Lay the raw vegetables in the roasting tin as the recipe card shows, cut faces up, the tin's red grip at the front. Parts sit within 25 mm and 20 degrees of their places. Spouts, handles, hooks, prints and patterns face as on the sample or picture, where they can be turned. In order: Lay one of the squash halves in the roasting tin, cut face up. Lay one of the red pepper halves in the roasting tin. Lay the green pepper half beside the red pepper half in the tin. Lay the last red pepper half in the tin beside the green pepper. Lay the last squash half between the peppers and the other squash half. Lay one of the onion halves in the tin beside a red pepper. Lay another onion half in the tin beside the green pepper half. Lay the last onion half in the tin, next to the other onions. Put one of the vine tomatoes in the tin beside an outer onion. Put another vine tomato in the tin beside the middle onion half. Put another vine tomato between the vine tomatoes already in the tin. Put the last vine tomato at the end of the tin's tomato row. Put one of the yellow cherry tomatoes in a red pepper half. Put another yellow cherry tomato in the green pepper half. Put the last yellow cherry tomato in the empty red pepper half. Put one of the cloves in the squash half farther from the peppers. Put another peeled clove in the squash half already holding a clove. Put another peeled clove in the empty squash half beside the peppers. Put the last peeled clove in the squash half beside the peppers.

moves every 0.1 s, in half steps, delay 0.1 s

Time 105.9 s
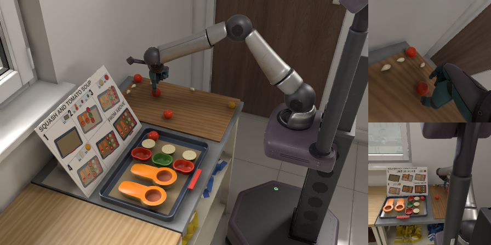C539 R468756630500600500512500599035t515513624i515581625m506543574r490540566l478539560e549667594

R503534500e489518509
R503522500
hold
hold
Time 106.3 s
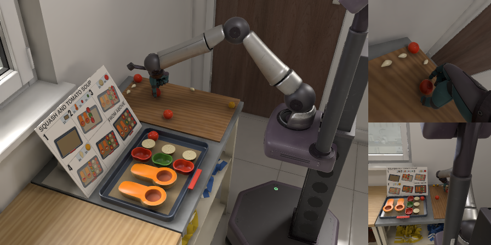C539 R468760630500600500512500599035t515512624i515581625m506543574r490540566l478539560e547669595

hold
Rt500506500i500495500
hold
Ri500495500
Rt500504500i500495500
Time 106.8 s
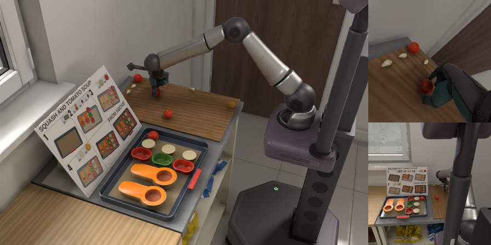C539 R468760630500600500512500599028t515517624i515577625m506543574r490540566l478539560e547669595

Rt500503500i500495500
Rt500503500i500495500
Rt500503500i500495500
Rt501500500i500499500
Rt501504499i501496499m500500498r500500498l501500499
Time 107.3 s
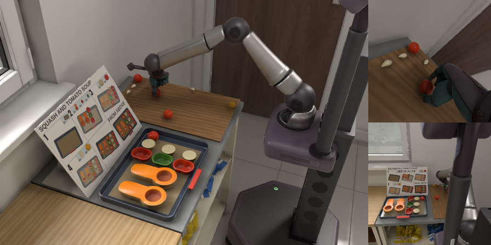C539 R468760630500600500512500599023t515520624i515572626m506543574r490540566l478539560e547669595

Rm500500497r500500497l501500498
R503496500t500505499i500495499m500500497
R503484500m500500497r500500497l500500497
R503466497m500500497
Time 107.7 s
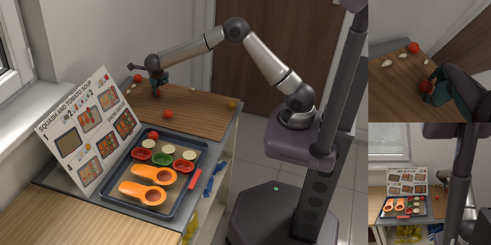C539 R468760630500600500512500599022t515520624i515572625m506543571r490540564l479540558e547669595

R507444481500494500500t500504500r500501498
R515430459500488500500
R527434423500482500500
R538448396500478500500e550438464
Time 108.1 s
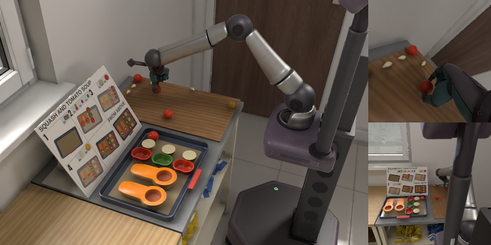C539 R470751626500600500507500600022t515520624i515571625m506543569r490541561l479540556e553662592

R544470375500476500500e548444460
R546486368500474500500e545452460
R547496365500474500500e538458458
R548498367500474500500e535464458
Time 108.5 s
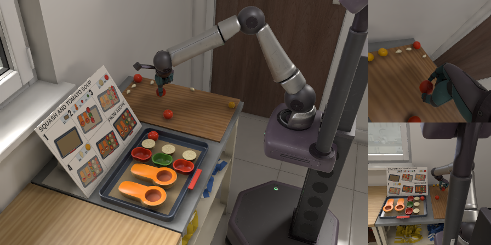C539 R476746608500600500495500600022t515521624i515571625m506543569r490541561l479540556e559654587

R548498367500474500500e531468459
R548498367499474498500e529474460
R548498367499474498500e525478461
R548500367499472498500e522482464
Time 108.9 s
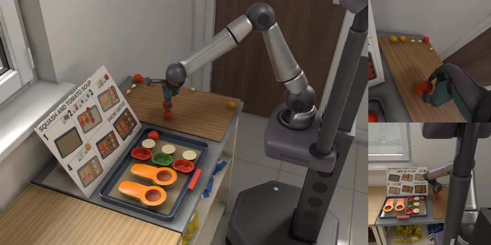C539 R485746582500600500477500597022t515521624i515571625m506543569r490541561l479540556e566647577

R546500368500472500500e518486465
R546502371500474500500e510490465
R544508378500476500500e502496467
R540514392499478498500t499504500i501496500r500500499l500501499
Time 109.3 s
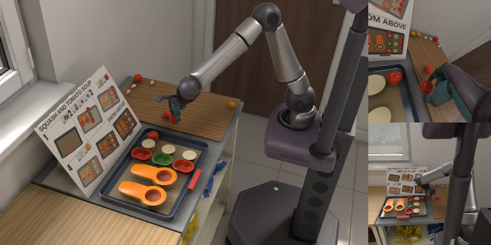C539 R491746562500600501464499593022t515521624i515571625m506543569r490541561l479540556e568645573

R529522422499482498500
R519524451499488498500
R509518477498494501500
hold
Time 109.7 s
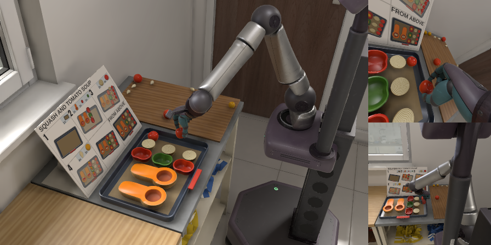C539 R497750546500600500453500588022t514521625i515571626m506543568r490541560l478540555e566646568

hold
hold
hold
R503514503
R503530503
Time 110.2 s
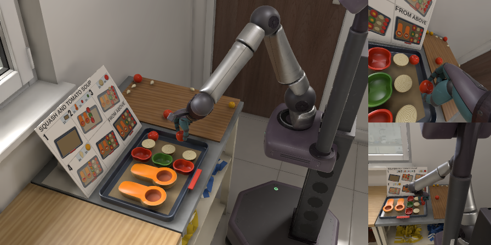C539 R497751545500600500453500588022t514521625i515571626m506543568r490541560l478540555e566646568

R504546502
R503548500
R501542502
R501532502
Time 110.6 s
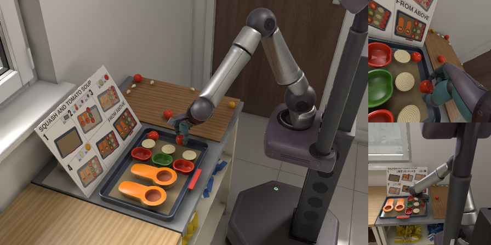C539 R497757545500600500453500588022t514521625i515571626m506543568r490541560l478540555e563648567

R501518502
Rt501504499
R503500500
hold
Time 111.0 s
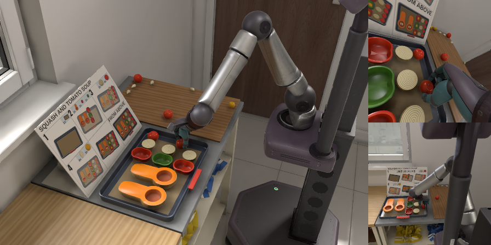C539 R497762545500600500453500588022t514521625i515571626m506543568r490541560l478540555e560650566

hold
Rt501503499i500497499
Rt500501500i500499500
Rt500499500i500501500
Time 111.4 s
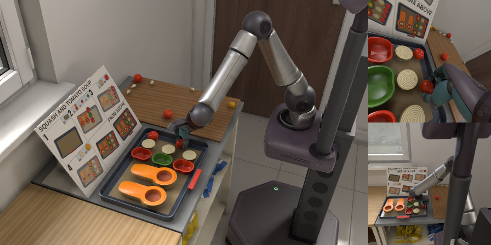C539 R497762545500600500453500588022t515521624i515571625m506543568r490541560l478540555e560650566

Rt500497500i500503500
Rt500495500i500504500
Rt500496500i500504500
Rt500498500i500503500m500500502r500500502l500500501
Rm500500504l500500502
R501496502t500501500m500500504
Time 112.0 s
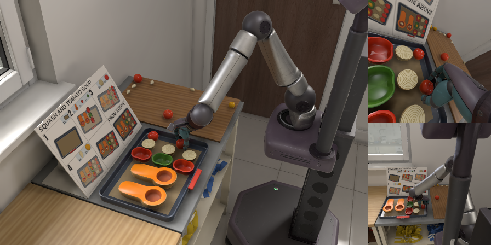C539 R497762545500600500453500588029t515516624i515577626m506543569r490541561l478540555e560650566

R501482502m500500503r500500502l500500502
R501464507m500500502r500500502
R495440525500502500500r500500502
R487426550500504500500r500500502l501500501e546474527
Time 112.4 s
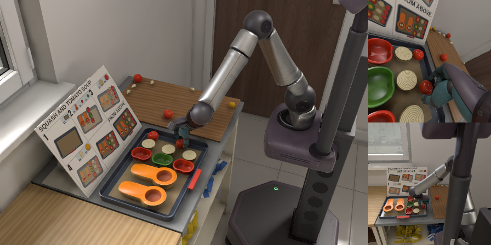C539 R497759545500600500453500588028t515517624i515577626m506543573r490541564l478540557e563648567

R475432586500506500500e545478538
R466450616500506500500r500499501e533484543
R460474637500506500500r500499501l500499501e520494543
R457488642500506500500
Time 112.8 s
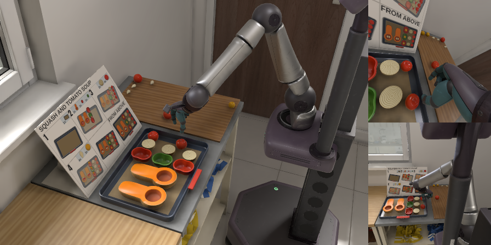C539 R492748560500600500456500590028t515517624i515577626m506543574r490541565l479540558e570645574

R459498635500506500500
R464502623500508500500
R473506595
R482510567501504502500
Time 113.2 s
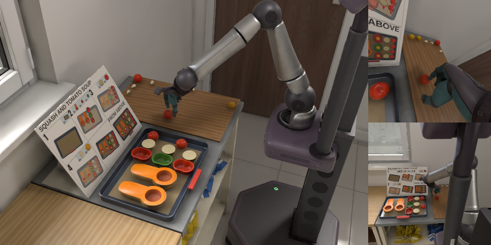C539 R485748583501600500459501591028t515517624i515577626m506543574r490540566l478539559e569646580

R491508536
hold
hold
hold
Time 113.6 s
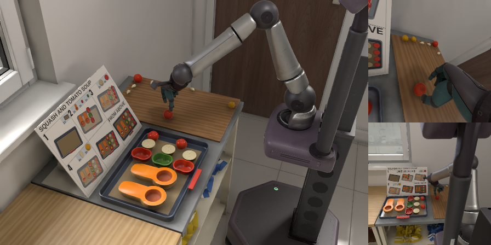C539 R483749589500600500460500592028t515517624i515577626m506543574r490540566l478539559e568647581

hold
hold
hold
R503500497
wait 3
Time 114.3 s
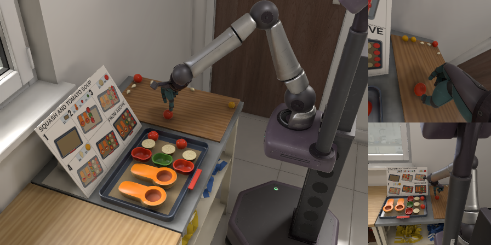C539 R483749589500600500460500592028t515517624i515577626m506543574r490540566l478539559e568647581

R503512503t500495500i500504500
R503528503
R503544503
R503548500
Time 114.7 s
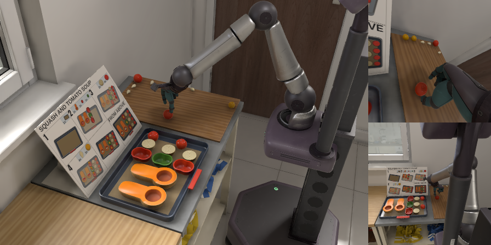C539 R483753589500600500460500592034t514513624i515581626m506543574r490540566l478539559e566648582

R503544500e474518509
R503534500
R501520502
hold
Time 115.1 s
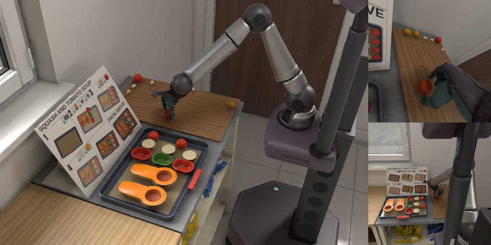C539 R483760589500600500460500592035t514512624i515581626m506543574r490540566l478539559e562651583

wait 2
Rt501506500i500495500
hold
Ri500495500
Rt500504500i500495500
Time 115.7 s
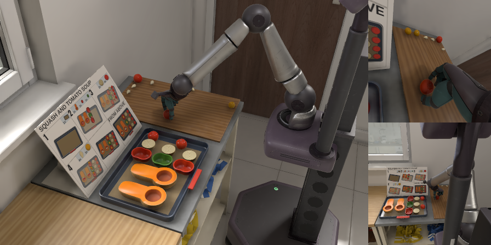C539 R483760589500600500460500592029t515516624i515578626m506543574r490540566l478539559e562651583

Rt500503500i500494500
Rt500503500i500494500
Rt500504500i500494500
R503500500t500503500i500496499
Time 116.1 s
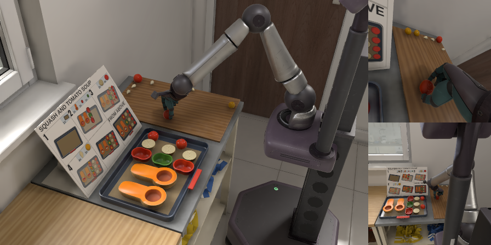C539 R483760589500600500460500592023t515519624i515572626m506543574r490540566l478539559e562651583

R503498500t500504499m500500498r500501498l501500498
R503486500t500506499i501494499m500500497r500500497
R502468499m500500497l501500497
R503444485500496500500m500500497r500500497
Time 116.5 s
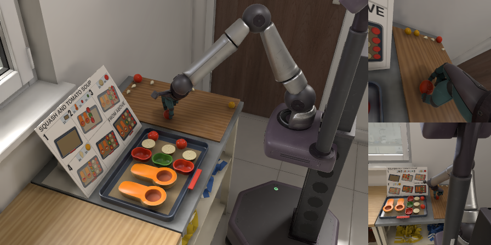C539 R483758589500600500460500592022t515520624i515571626m506543571r490540564l479539557e563650582

R502430465500490500500
R502432428500484500500
R501448395500480500500
R501470372500478500500i500495499m500500499r500501499l500501499e500496472
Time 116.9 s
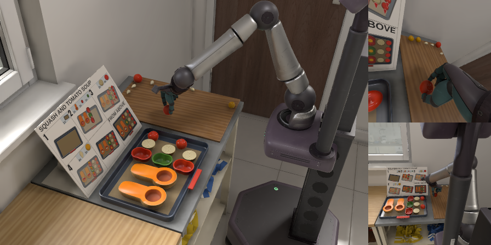C539 R483749581500600500455500589022t515520624i515571626m506543569r490540562l479539556e567647580

R501488367500476500500
R502504377500478500500
R503516391497480500500
R503522422497486500500
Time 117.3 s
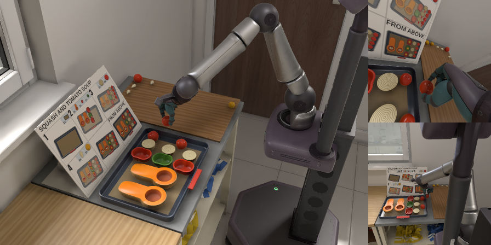C539 R483747559500600501443500582022t515520624i515571626m507543568r490541561l479540555e567647575

R503524451498490501500
R502518477500494500500
hold
hold
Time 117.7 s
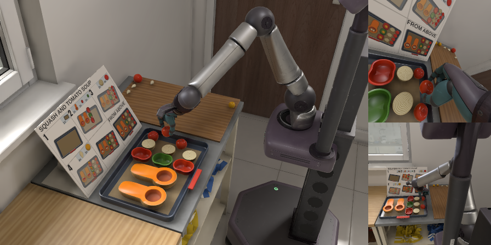C539 R483751550500600500438500579022t515520624i515571626m507543568r490541561l479540555e563649572

hold
R504514502
R504530502
R504546502
R501548502
